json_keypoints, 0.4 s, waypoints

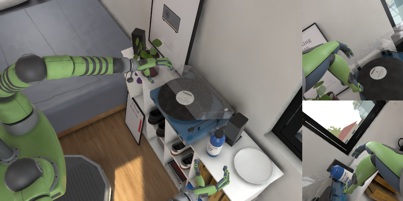R 722 -503 136, 73 68 -12, 68 -73 1, 108, tips 15 -21 142, 23 102 144, 6 102 144. L 767 -19 241, 57 -12 -81, -80 17 -58, 102, tips 15 18 143, 24 -100 144, 6 -99 144. Camera 317 -763 1158, 28 54 -79, 87 -49 -3
{"right": {"points": [634.8, -584.6, 150.5, 678.5, -456.8, 135.1, 765.5, -550.1, 136.3], "thumb": [14.5, -20.5, 142.4], "index": [23.1, 101.9, 143.8], "middle": [6.4, 102.2, 143.9]}, "left": {"points": [698.4, -4.0, 338.4, 717.9, -8.4, 205.3, 815.2, -29.2, 276.3], "thumb": [15.3, 17.6, 143.1], "index": [23.7, -99.9, 143.9], "middle": [6.1, -99.3, 144.0]}}

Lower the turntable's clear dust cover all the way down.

{"right": {"points": [633.9, -585.3, 150.0, 677.5, -457.4, 134.6, 764.6, -550.8, 135.8], "thumb": [14.7, -20.5, 142.4], "index": [23.1, 102.2, 143.8], "middle": [6.4, 102.4, 143.9]}, "left": {"points": [655.1, -4.0, 258.5, 670.4, -7.4, 124.8, 769.6, -28.8, 192.2], "thumb": [15.2, 17.7, 143.1], "index": [22.7, -97.9, 143.9], "middle": [6.0, -99.0, 143.9]}}
